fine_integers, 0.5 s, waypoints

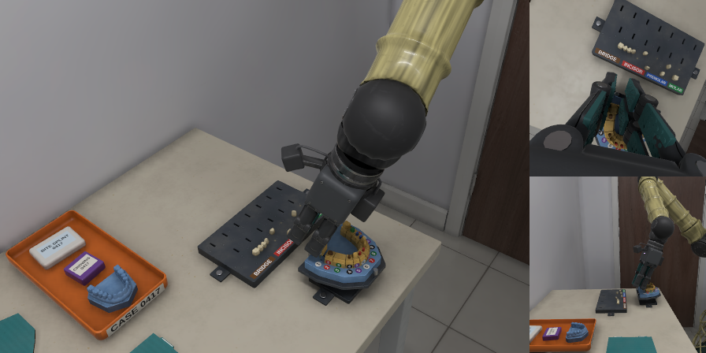R 670 -180 95, 33 -19 -92, -50 -87 0, 15. Base. Camera 687 355 635, 6 -77 -63, -100 -3 -6
66954,-17960,9474,28855,-7711,5732,1542,0,0,0

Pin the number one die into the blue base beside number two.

66799,-17854,9117,28808,-7837,5724,961,2,1,-2
